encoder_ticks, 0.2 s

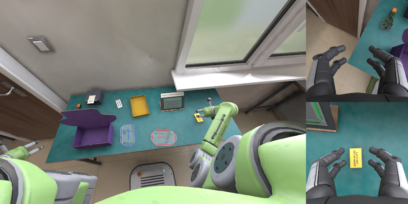R joints 42 -8 24 92 55 -110 80, 457 -426 81, 43 5 -90, 12 -99 0, 59, tips 18 -37 147, 18 38 147, -18 38 147, -18 -37 147. L joints 75 10 8 102 66 -117 88, 313 644 164, 52 24 -82, 43 -90 0, 55, tips 18 36 146, 18 -35 146, -18 -35 146, -18 35 146. Torso joints 757. Base. Camera 103 -8 812, 56 -7 -83, -12 -99 0
2529,1962,2319,3096,2677,792,2959,59,18,-37,147,18,38,147,-18,38,147,-18,-37,147,2904,2163,2137,3210,2794,716,3046,55,18,36,146,18,-35,146,-18,-35,146,-18,35,146,757,0,0,2048

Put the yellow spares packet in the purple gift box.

2516,1975,2277,3061,2632,879,2903,60,18,-37,147,18,38,147,-18,38,147,-18,-37,147,2904,2163,2137,3211,2794,716,3046,55,18,36,146,18,-36,146,-18,-36,146,-18,36,146,757,0,0,2048
